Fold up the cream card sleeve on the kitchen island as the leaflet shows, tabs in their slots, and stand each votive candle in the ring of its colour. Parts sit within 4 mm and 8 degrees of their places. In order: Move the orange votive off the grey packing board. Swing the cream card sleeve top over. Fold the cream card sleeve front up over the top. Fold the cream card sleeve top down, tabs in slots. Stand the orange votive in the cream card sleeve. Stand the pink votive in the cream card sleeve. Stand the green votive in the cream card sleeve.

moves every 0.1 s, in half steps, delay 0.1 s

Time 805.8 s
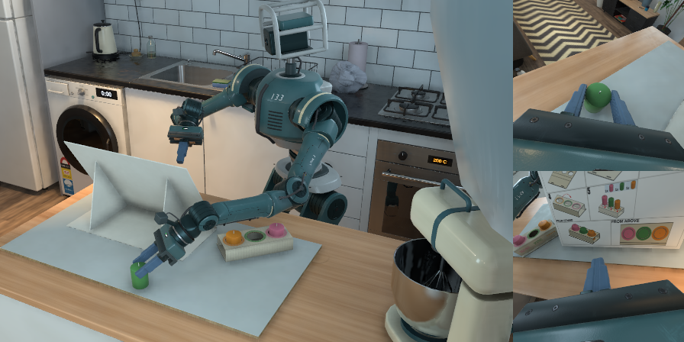C525 R436685653487557419401500516000e426687763 L423706532422557474469500595043e524682593

L504458501500502500500
L526444516500510500500
L552442534500518500500
L573448546500524500500e581514482
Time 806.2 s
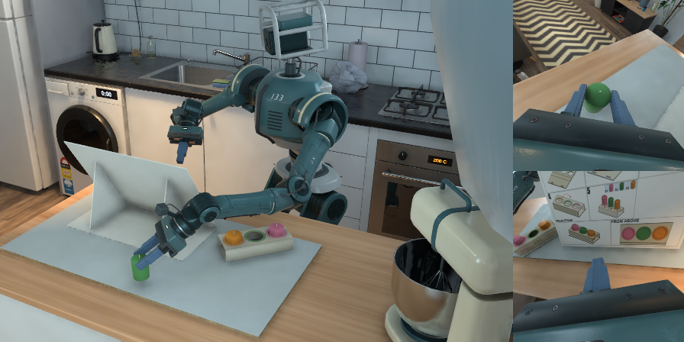C525 R436685653487557419401500516000e426687763 L425698534421557477472500596043e527681591

L583456553502526501500e590516488
L588462555502522501500e597512490
L588468555500514500500
L590470556
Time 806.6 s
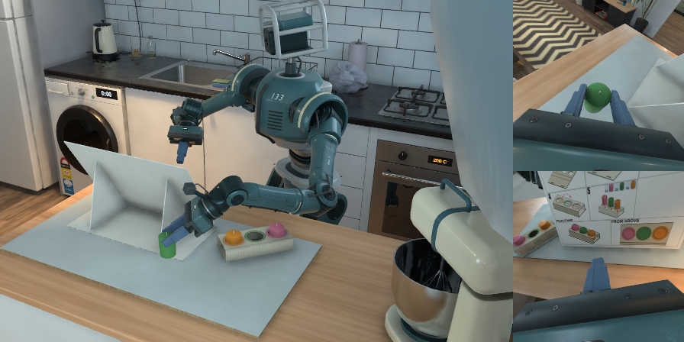C525 R436685653488557419401500515000e426687763 L442688545419557490488500599043e546684588

L593474555
L593476555502500501500e613480511
L590478556502498501500e608474518
L584484556e587498529
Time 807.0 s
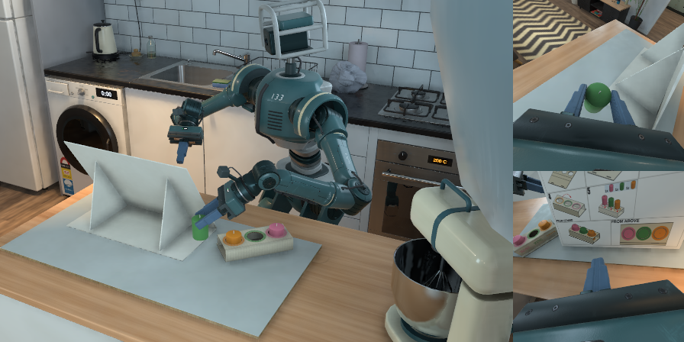C525 R436685653488557419401500515000e426687763 L460683555418557491490500599043e571682589

L582490555501502498500e568528542
L585506554501510498500e555550554
L588522555500516500500
L580536548500518500500
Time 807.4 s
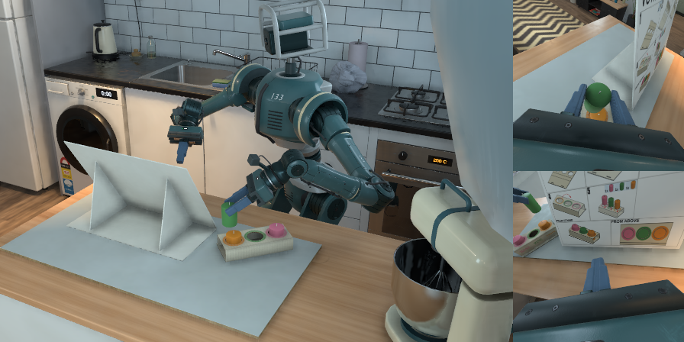C525 R436685653488557419401500515000e426687763 L481681569418557494492500600043e587686598

L564546540501516498500
L538544524501510498500
L514538509
L502524501
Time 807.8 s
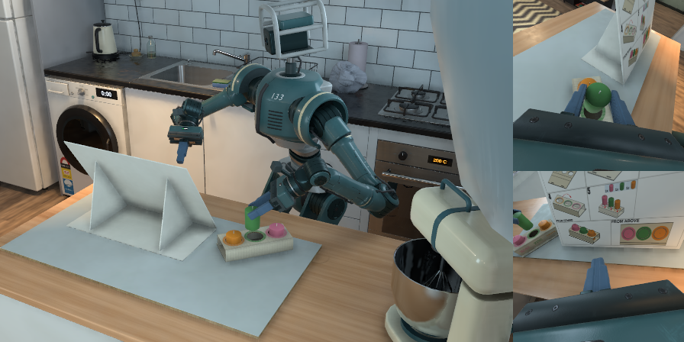C525 R436685653487557419401500515000e426687763 L495689578418557502503500600043e594697611

hold
hold
hold
L502500501
L506504502
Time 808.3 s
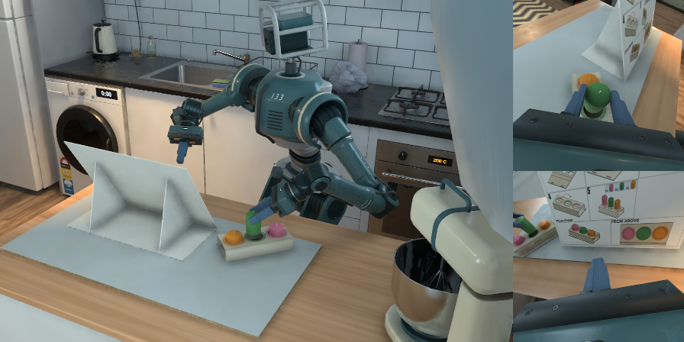C525 R436685653487557419401500516000e426687763 L495692578418558502503500600043e594698612

L508506503
L508508501
L506508502
L504510501
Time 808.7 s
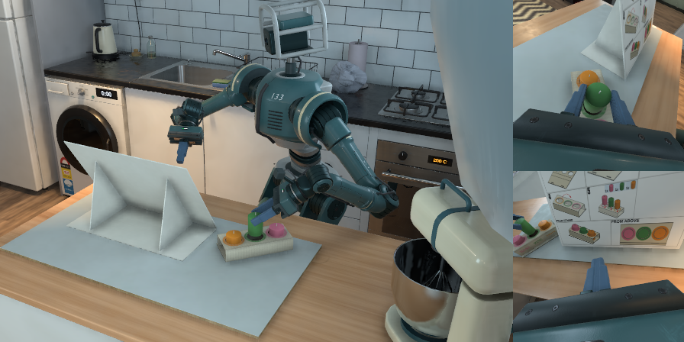C525 R436685653487557419401500516000e426687763 L496694578418558502503500600043e595699614

L499510502
L499510502
L500510500
L500510500
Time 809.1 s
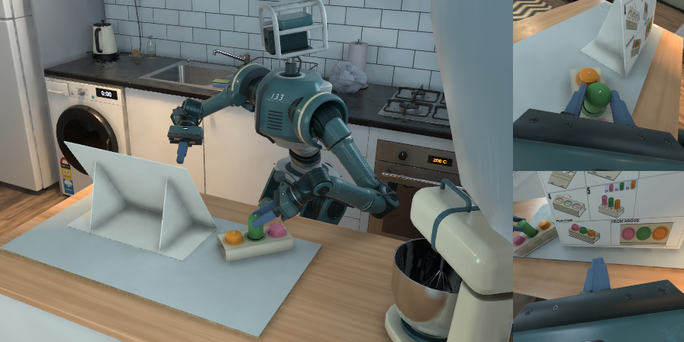C525 R436685653487557419401500516000e426687763 L497696578418558502503500600043e595700616

L500510500
L500510500
L500510500
L500510500
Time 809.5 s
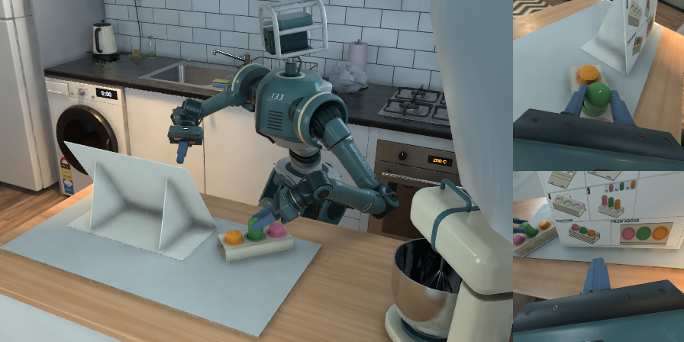C525 R436685653487557419401500516000e426687763 L497698578418558502503500600043e596701617

L500510500
L500510500
L500510500
L500510500
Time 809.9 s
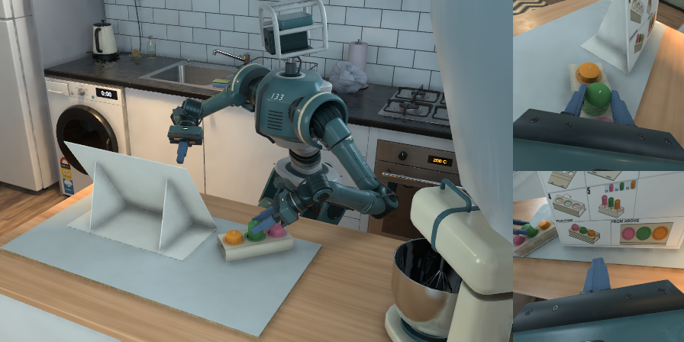C525 R436685653487557419401500516000e426687763 L497700578418558502503500600043e596702618

L500510500
L500510500
L500510500
L500510500
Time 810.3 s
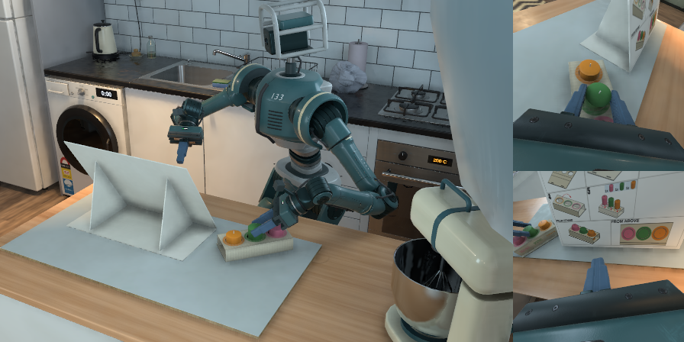C525 R436685653487557419401500516000e426687763 L497703578418558502503500600043e596703619

L500510500
L500510500
L500510500
L502510501
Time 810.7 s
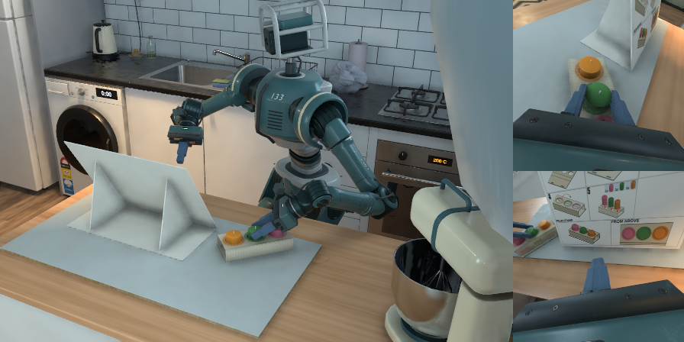C525 R436685653487557419401500516000e426687763 L496705578418557502503500600043e596703620

L502510501
L500500500
hold
hold
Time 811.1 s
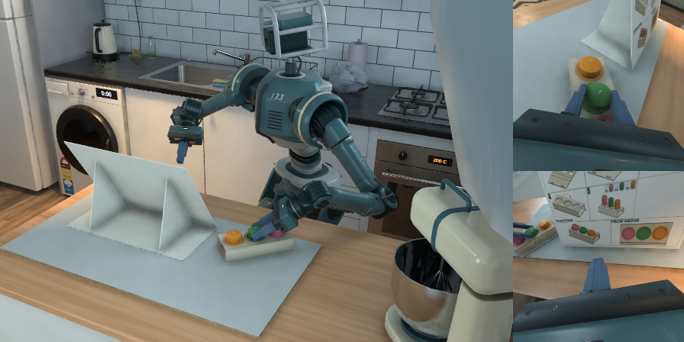C525 R436685653487557419401500516000e426687763 L496705578418557502503500600043e596703620

hold
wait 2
L500500500500502500511
hold
hold
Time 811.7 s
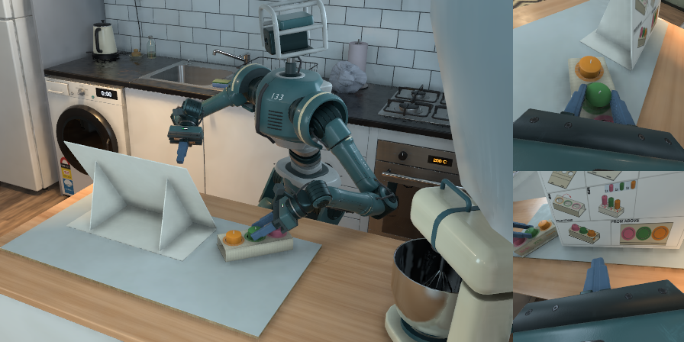C525 R436685653487557419401500516000e426687763 L496705578418558503503500600047e596703620

hold
L502494501
L506480500
L511460500500500500503
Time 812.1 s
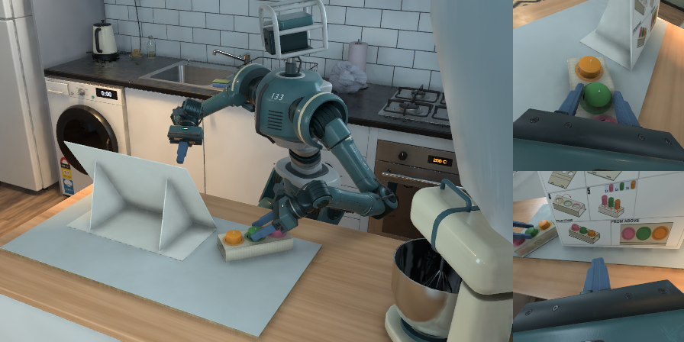C525 R436685653487557419401500516000e426687763 L497705578418558503504500600054e596703620

L520440499
L528426499502500501514
L539418499
L543420499500500500511
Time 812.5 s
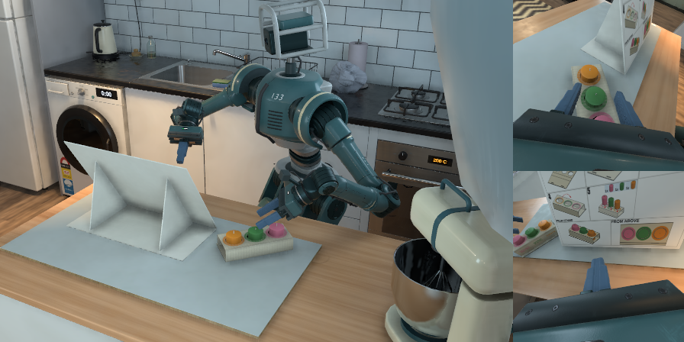C525 R436685653487557419401500516000e426687763 L501693578418557503504500600065e597700616

L540430500
L532444499500500500504
L523460500
L515476499
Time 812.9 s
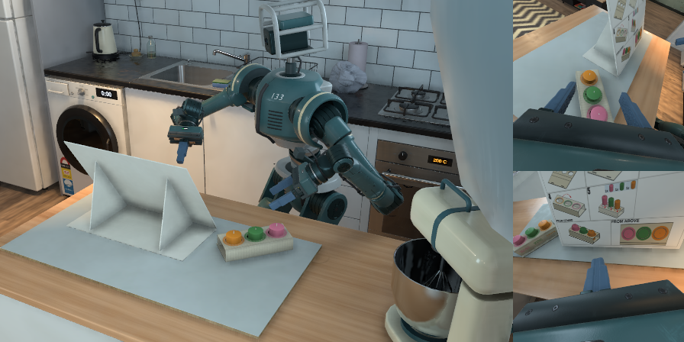C525 R436685653487557419401500515000e426687763 L510677578418557503503500600080e598695613

L506490500
hold
hold
R500500500500500500540
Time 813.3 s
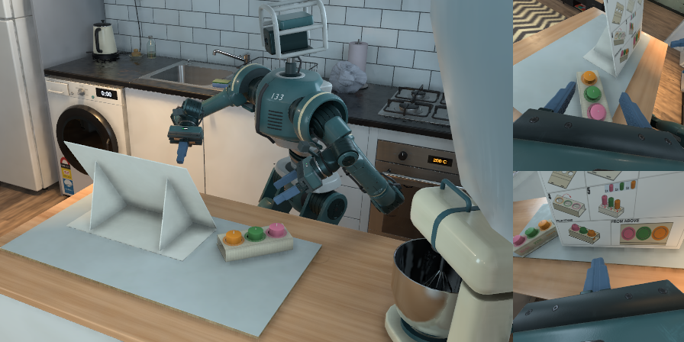C525 R436685653487557419401500516000e426687763 L512674578418557503503500600080e598694612

R500500500500500500540
R500500500500500500540
R500500500500500500540
R500500500500500500540
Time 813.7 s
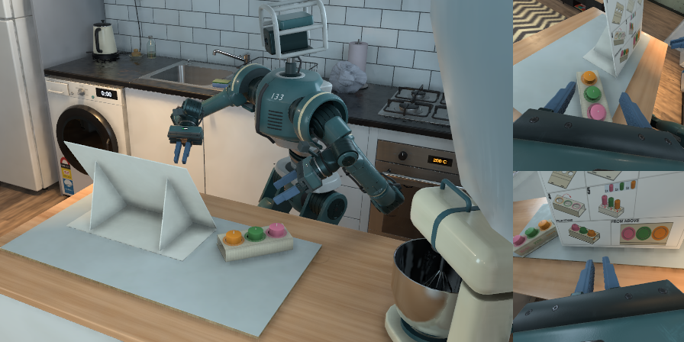C525 R436685653487557419401500516021e426687763 L512674578418557503503500600080e598694612

R500500500500500500540
R500500500500500500536
hold
hold
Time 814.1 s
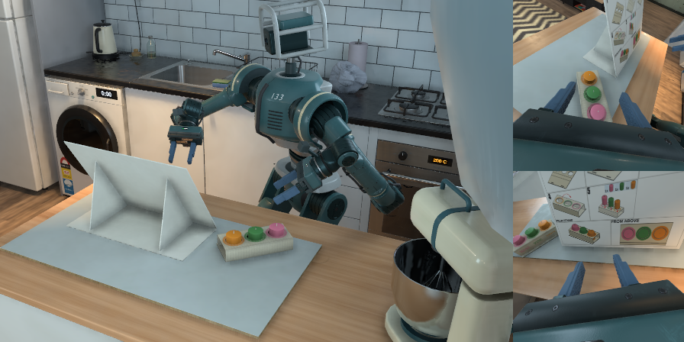C525 R436685653487557419401500516057e426687763 L512674578418557503503500600080e598694612

hold
hold
hold
hold
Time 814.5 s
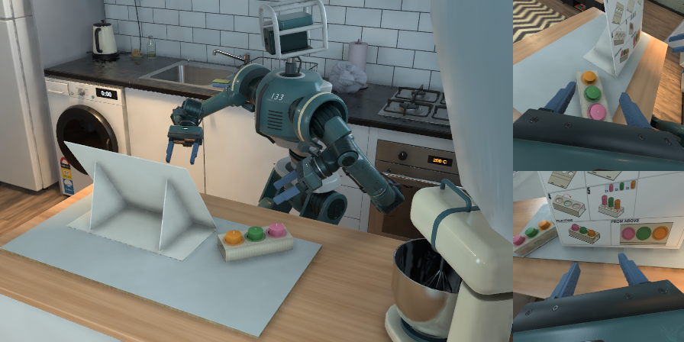C525 R436685653487557419401500516071e426687763 L512674578418557503503500600080e598694612

hold
hold
hold
hold
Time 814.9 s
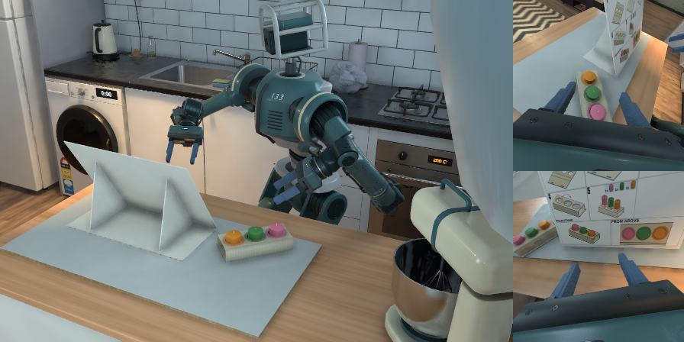C525 R436685653487557419401500516071e426687763 L512674578418557503503500600080e598694612

hold
hold
hold
hold
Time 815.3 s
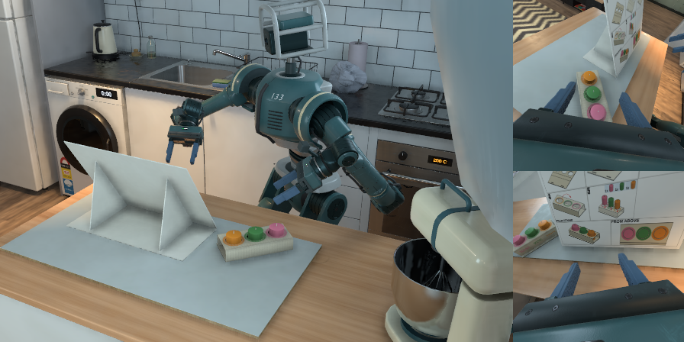C525 R436685653487557419401500516071e426687763 L512674578418557503503500600080e598694612

done
